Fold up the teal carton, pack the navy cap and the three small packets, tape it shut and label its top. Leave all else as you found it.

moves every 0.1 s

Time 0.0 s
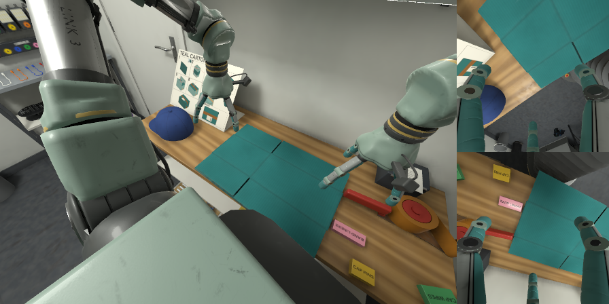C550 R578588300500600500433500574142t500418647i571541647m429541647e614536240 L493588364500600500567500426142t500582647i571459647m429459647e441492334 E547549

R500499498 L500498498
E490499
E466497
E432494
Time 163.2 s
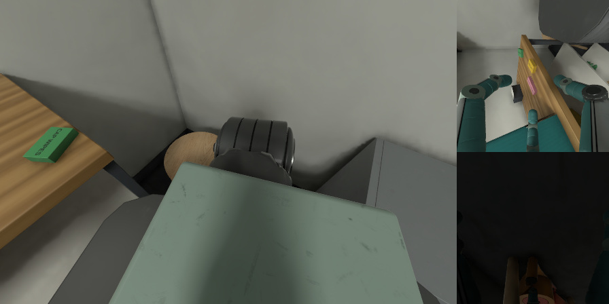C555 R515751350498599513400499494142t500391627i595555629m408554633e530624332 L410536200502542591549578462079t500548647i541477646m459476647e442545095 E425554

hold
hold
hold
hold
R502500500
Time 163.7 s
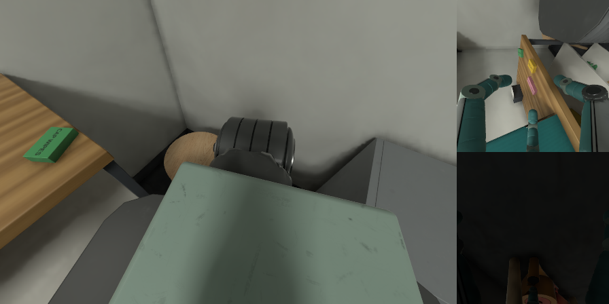C555 R515750350498599512400499496142t500391627i595555629m408554633e530624333 L410536200502542591549578462079t500548647i541477646m459476647e442545095 E425554

R503502502
R504503503
R503503503
R502503502
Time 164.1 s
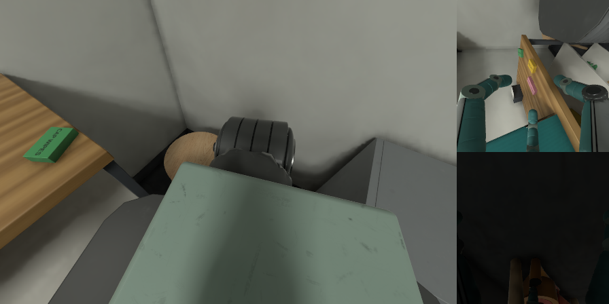C555 R516751351498599512400499496142t500391627i595555629m408554633e529624333 L410536200502542591549578462079t500548647i541477646m459476647e442545095 E425554

R500503501
R500504500
R500504500m496502495
R500504499m496502494
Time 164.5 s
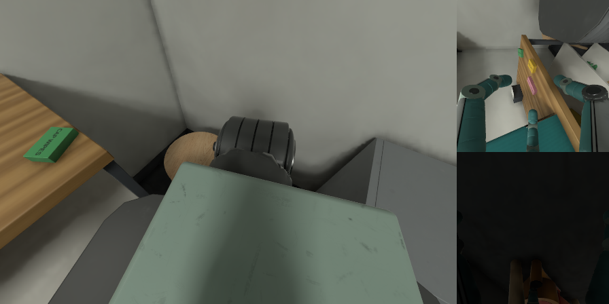C555 R517752351498599512400498496142t500391627i595555629m407555631e527626332 L410537200502542591549578462079t500548647i541477646m459476647e442545095 E425554

R500498500m497501494
Rm498500495
Rm498500494
Rm496501492
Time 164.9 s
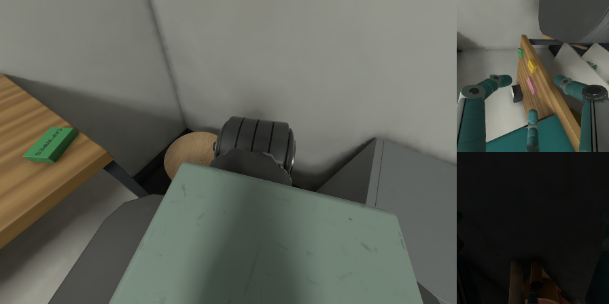C555 R517752351498599513400498496142t500391627i595555629m405555630e527626331 L410536200502542591549578462079t500548647i541477646m459476647e442545095 E425554

R500498499m495503489
Rm496503492
Rm500500499
R500501500m502499501
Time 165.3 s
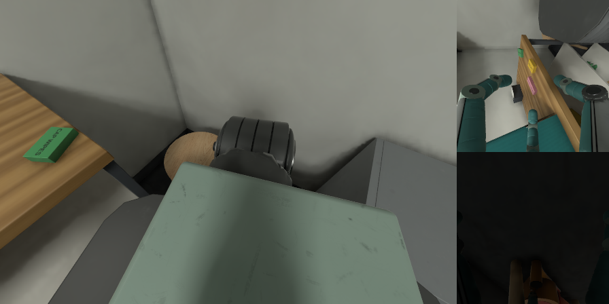C555 R517752351498599512400499496142t500391627i595555629m402556627e527625332 L410536200502542591549578462079t500548647i541477646m459476647e442545095 E425554

R500502500
R500503499
R500503498m500500498
R502502496m500500498
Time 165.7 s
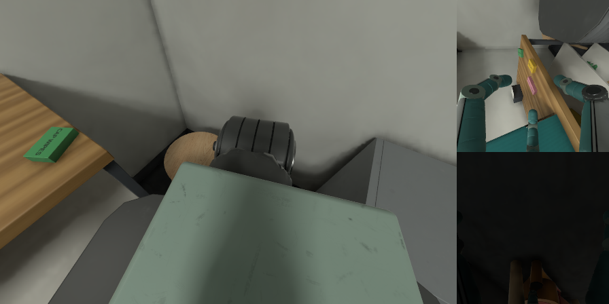C555 R517753352498599513400498496142t500391627i595555629m404555629e526626331 L410537200502542591549578462079t500548647i541477646m459476647e442545095 E425554

R503501494m501500498
R504500493m502499498
R505499492m500500496
R505499491m499500495
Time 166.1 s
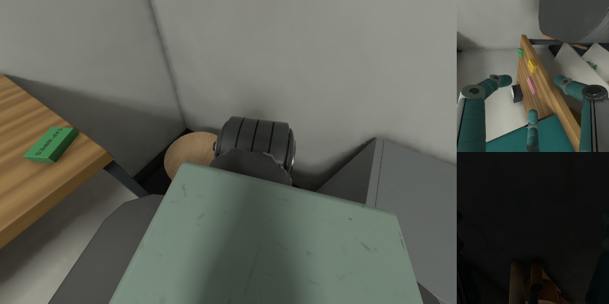C555 R517754351497599514400498496142t500391627i595555629m403556628e527627330 L410537200502542591549578462079t500548647i541477646m459476647e442545095 E425554

R506499491m497501493
R505498492m496502491
R505498495m499500498
R503499496500500500500m501499501
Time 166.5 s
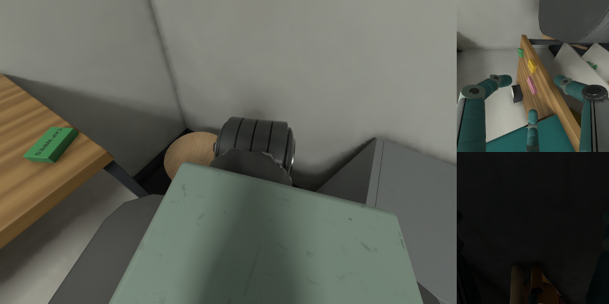C555 R519754348498599512400499496142t500391627i595555629m403556627e529626329 L410536200502542591549578462079t500548647i541477646m459476647e442545095 E425554

hold
Rm500500499
Rm500501497
R500499499m500502497
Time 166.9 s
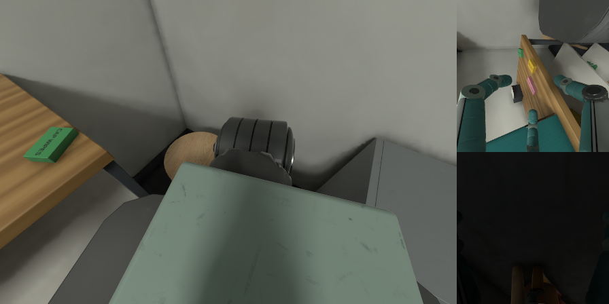C555 R520753348498599513400498496142t500391627i595555629m405553631e530627329 L410536200502542591549578462079t500548647i541477646m459476647e442545095 E425554

Rm500502496
Rm500503494
R500500500m498504492
R500502500m496505489
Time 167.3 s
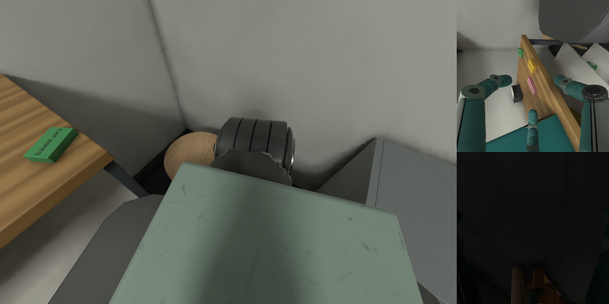C555 R520753348498599512400498496142t500391627i595555629m406555630e530627329 L410536200502542591549578462079t500548647i541477646m459476647e442545095 E425554

R500503500m494505487
R500504500500500499500m493504486
R501505500m499499498
R500505500m502497503
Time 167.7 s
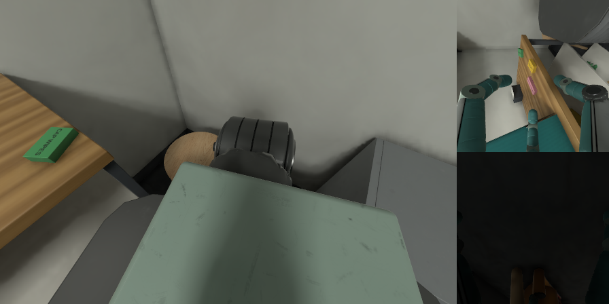C555 R520755348499599512400499496142t500391627i595555629m402557626e527628328 L410536200502542591549578462079t500548647i541477646m459476647e442545095 E425554

R499505500m503497504
R497503497499500500500m502499501
R496502496m501500499
R496500495m500501497
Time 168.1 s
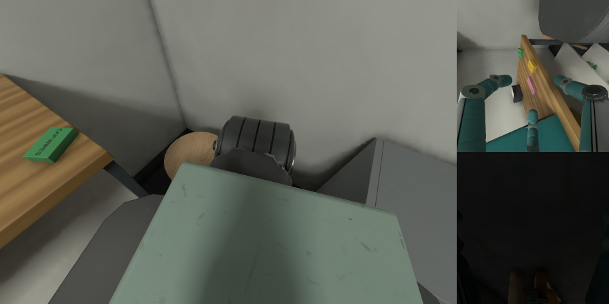C555 R519756347499599512400499496142t500391627i595555629m407553633e524629327 L410536200502542591549578462079t500548647i541477646m459476647e442545095 E425554

R496500494m498502495
R496499493m497503492
R495499493m495504489
R496499494m493506487
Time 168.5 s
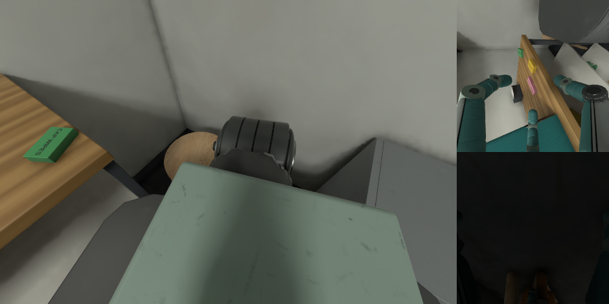C555 R518756345499599511400499496142t500391627i595555629m406554631e525629326 L410536200502542591549578462079t500548647i541477646m459476647e442545095 E425554

R495500494m492506485
R495500494m492506484
R495500493m493505485
R496500493m495503488
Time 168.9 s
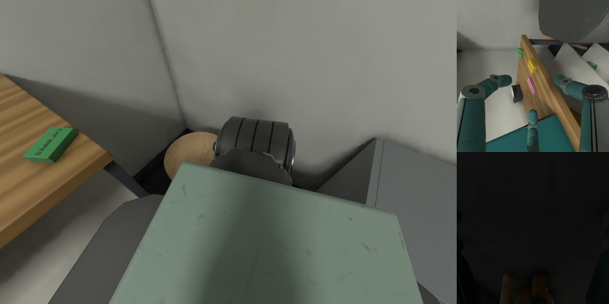C555 R516757343499599512400499496142t500391627i595555629m397560621e526629325 L410536200502542591549578462079t500548647i541477646m459476647e442545095 E425554

R496500493m497502491
R496499493m499501493
R496499493m499501493
R496499493m499501494
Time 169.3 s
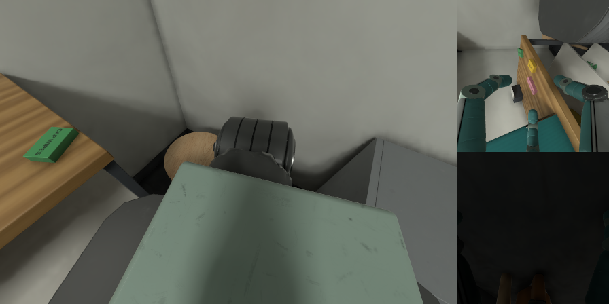C555 R515757341499599512400499497142t500391627i595555629m396560618e527630325 L410536200502542591549578462079t500548647i541477646m459476647e442545095 E425554

R495500493m500501494
R496500494m500501494
R497500495m500500495
Rm500500495
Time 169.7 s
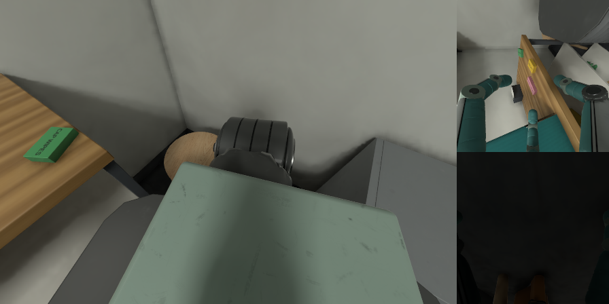C555 R514757340499599512400499497142t500391627i595555629m395560618e528630324 L410536200502542591549578462079t500548647i541477646m459476647e442545095 E425554

Rm500500495
Rm500501494
R500499500m500501494
Rm500501494
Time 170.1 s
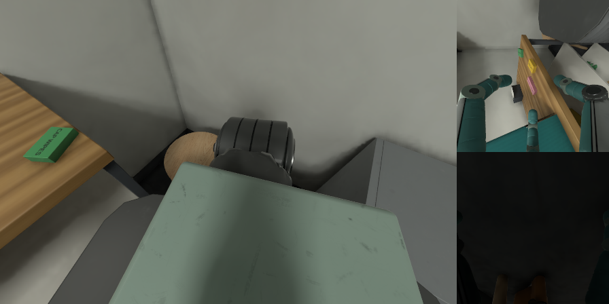C555 R514757339499599512400499496142t500391627i595555629m396560619e528630323 L410536200502542591549578462079t500548647i541477646m459476647e442545095 E425554

R502497499501499500500m500501494
R507488500505496501500m500501494
R509481505510493503500m501499498
R501485516512490506500m506496507
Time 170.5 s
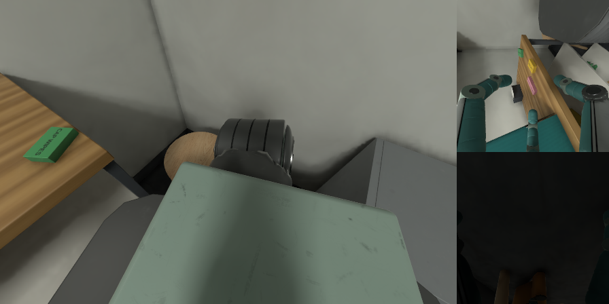C555 R515755339498599515400499493142t500391627i595555629m397560620e534629323 L410536200502542591549578462079t500548647i541477646m459476647e442545095 E425554

R490495525512488508500m507495508
R482504529510487509500
R480508527508487508500
R485507519506489506500
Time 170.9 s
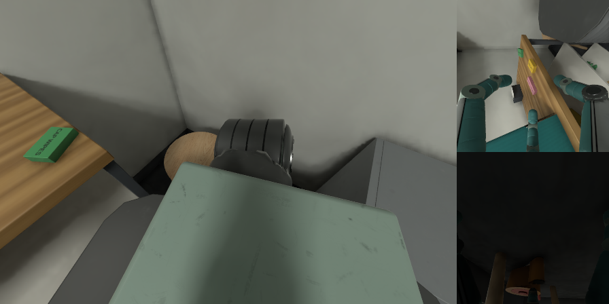C555 R510754348485595526403491478142t500391627i595555629m407554632e534631319 L410536200502542591549578462079t500548647i541477646m459476647e442545095 E425554

R491505511
R495502506502495502500
R496501505501497502500m497502496
R496501504501498502500
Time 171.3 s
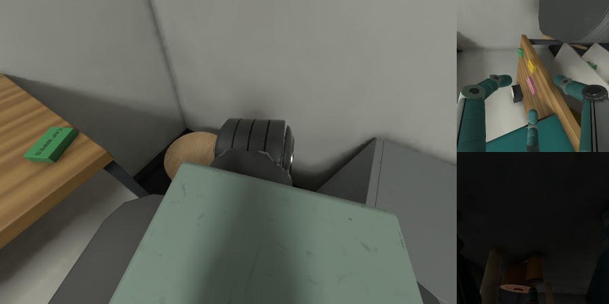C555 R508755351481594528405489472142t500391627i595555629m408554632e530633316 L410536200502542591549578462079t500548647i541477646m459476647e442545095 E425554

R497501503501498502500
hold
hold
R500499501
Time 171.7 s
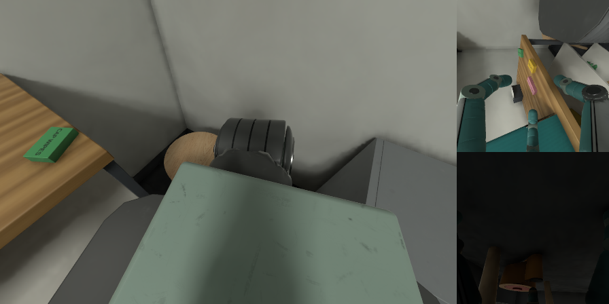C555 R508756352480594528405488470142t500391627i595555629m408554633e528634315 L410536200502542591549578462079t500548647i541477646m459476647e442545095 E425554

hold
hold
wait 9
R505490499
R510482496t500504503i496498503m501499499
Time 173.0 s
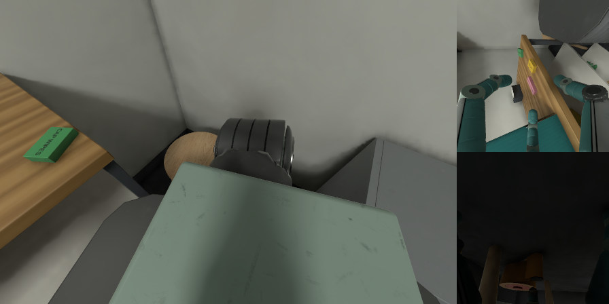C555 R508755352480594528405489470142t500391627i595555629m408554633e529634315 L410537200502542591549578462079t500548647i541477646m459476647e442545095 E425554

R511482496t500512509i489493508m508495504
R507488495t500511509i489494508
Rt500512510i490494508m507496504
Rt500509507i492495506m506496505
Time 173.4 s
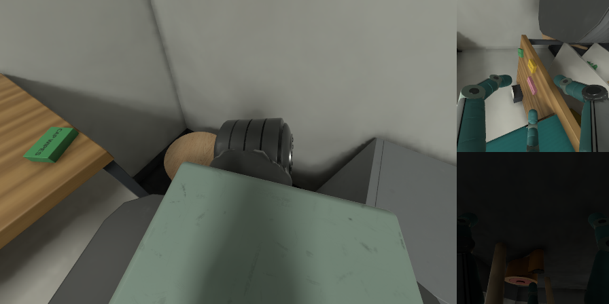C555 R510751351480594528405489470142t500405639i583548638m417548638e539629318 L410536200502542591549578462079t500548647i541477646m459476647e442545095 E425554

Rt500505503
Rt500500499i498499501m502499502
Rt500507502i490494505m509495504
Rt500501501i499500501m502499501
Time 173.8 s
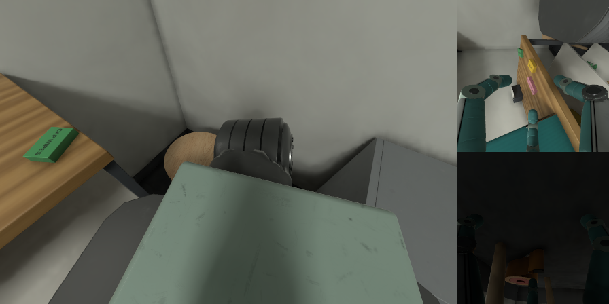C555 R510751351480594528405488470142t500412642i575543643m424544642e539629318 L410536200502542591549578462079t500548647i541477646m459476647e442545095 E425554

R500499500t500505503i491495505m511494506
Rt500515505i478487507m524486508
Rt500498499i504502498m497502498
hold
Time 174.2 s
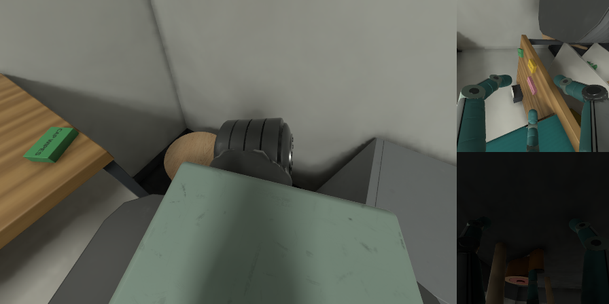C555 R510751351480594528405488470142t500416644i569540646m432539646e539629318 L410536200502542591549578462079t500548647i541477646m459476647e442545095 E425554

hold
Ri505503497
Rt500499500
hold
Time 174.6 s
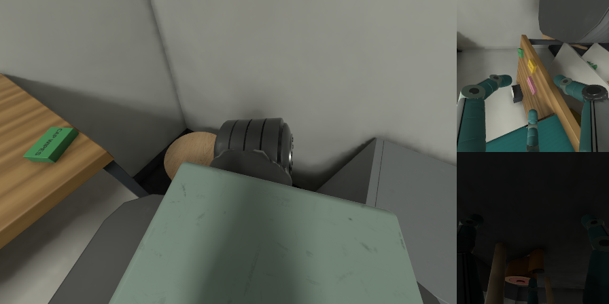C555 R510751351480594528405488470142t500409641i578545642m422545642e539629318 L410536200502542591549578462079t500548647i541477646m459476647e442545095 E425554

hold
Rt500492494i508505494m492504494
Rt500484487i516509489m484509489
Rt500484487i516509488m484509488
hold
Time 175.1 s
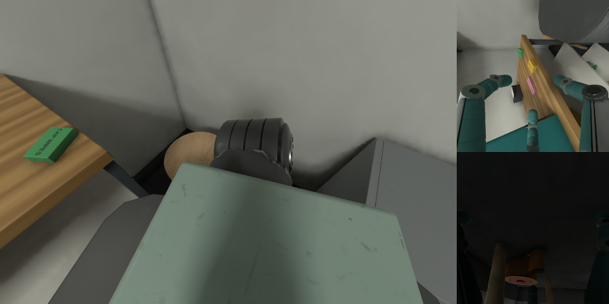C555 R510751351480594528405488470142t500395631i592553633m409553632e539629318 L410536200502542591549578462079t500548647i541477646m459476647e442545095 E425554

hold
hold
hold
hold
R496506502
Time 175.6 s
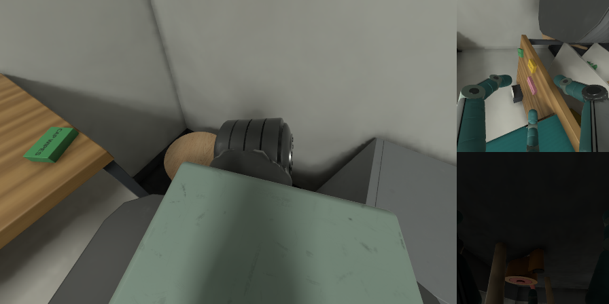C555 R510751351480594528405488470142t500391627i595555629m406554630e539629318 L410536200502542591549578462079t500548647i541477646m459476647e442545095 E425554

R491515504
R488520504499500500500
R491516502
hold
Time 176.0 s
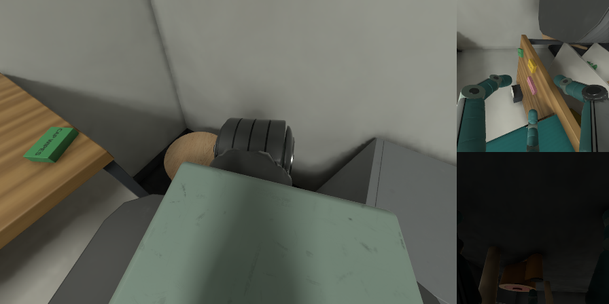C555 R507756352480594527405488471142t500391627i595555629m406554630e528634315 L410537200502542591549578462079t500548647i541477646m459476647e442545095 E425554

hold
hold
hold
hold
R500500499499500499500
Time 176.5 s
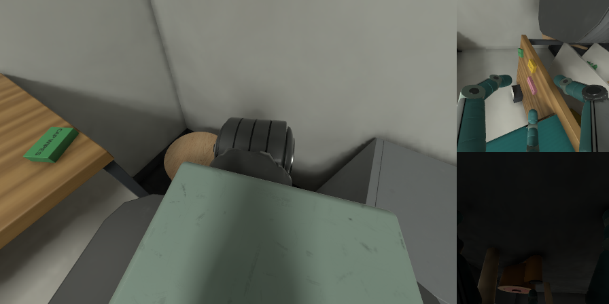C555 R507757352480594527405488471142t500391627i595555629m406554630e525635314 L410536200502542591549578462079t500548647i541477646m459476647e442545095 E425554

R500502498497500497500
R500503498495500495500
R501504497493500494500
R504505498492501493500
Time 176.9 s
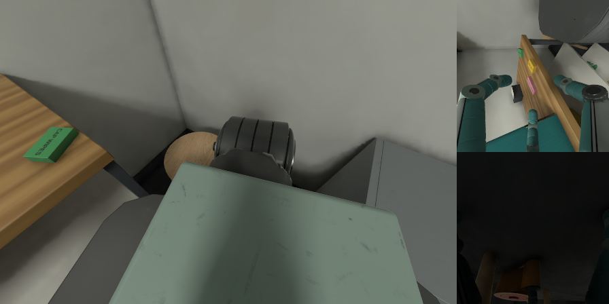C555 R507758350484596522405491471142t500391627i595555629m406554630e522634317 L410536200502542591549578462079t500548647i541477646m459476647e442545095 E425554

R505503500493501493500e463506491
R503501502e472506488
R503499503497500496500e486503493
R504499501498501498500m498501499
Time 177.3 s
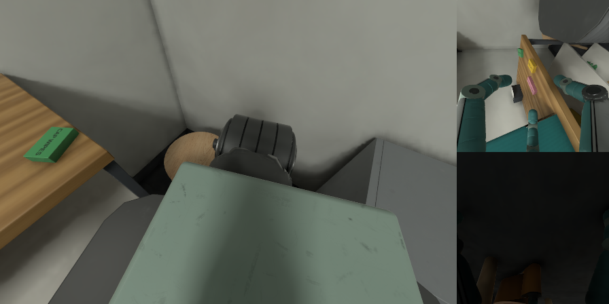C555 R509759350490598517404495472142t500391627i595555629m405555629e513636315 L410537200502542591549578462079t500548647i541477646m459476647e442545095 E425554

R505500499498501498500e503498504
R506500498e504498505
R507500497499501498500e504498504
R507500497m503498503e504498503
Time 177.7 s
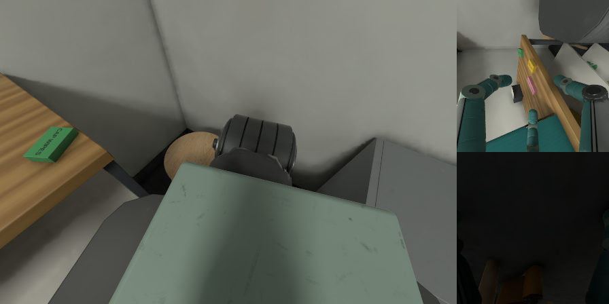C555 R510759350491598516404496473142t500391627i595555629m401558625e514635316 L410536200502542591549578462079t500548647i541477646m459476647e442545095 E425554

R507500497499502498500m504497504
R508500497498502498500m505496505
R508500497m505496505
hold
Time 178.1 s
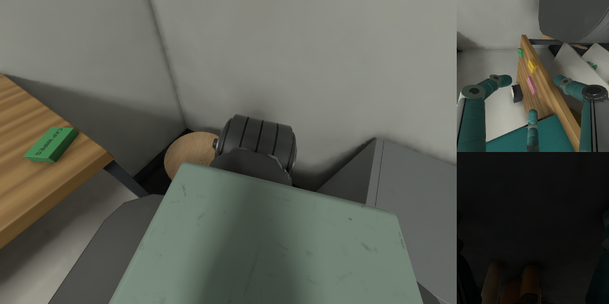C555 R512759350493599516403497475142t500391627i595555629m405556628e515635317 L410537200502542591549578462079t500548647i541477646m459476647e442545095 E425554

hold
hold
R501499499
hold
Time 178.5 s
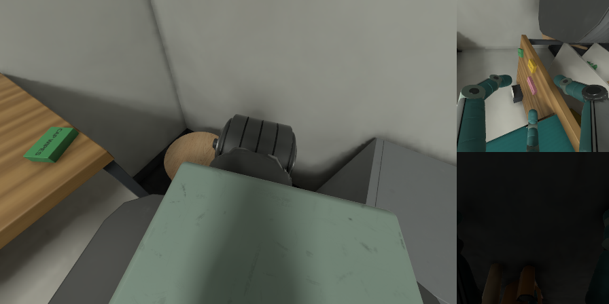C555 R513759349494599515403497475142t500391627i595555629m406554630e515635317 L410536200502542591549578462079t500548647i541477646m459476647e442545095 E425554

Rm500499500
hold
Rm499500500
Rm498501499
R502499500500501500500m499501499
R504499500m500501499
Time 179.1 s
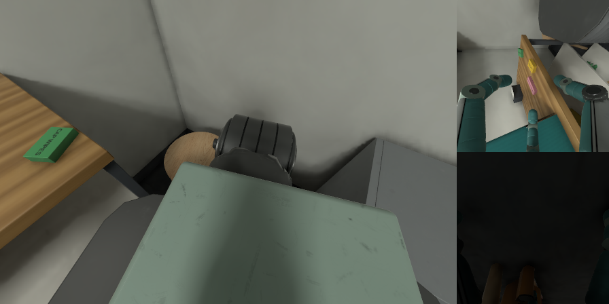C555 R513759349494599514403497475142t500391627i595555629m405554629e515634318 L410536200502542591549578462079t500548647i541477646m459476647e442545095 E425554

R505499500
R506499499499501500500
R506499499m498500499
R507499499499502499500
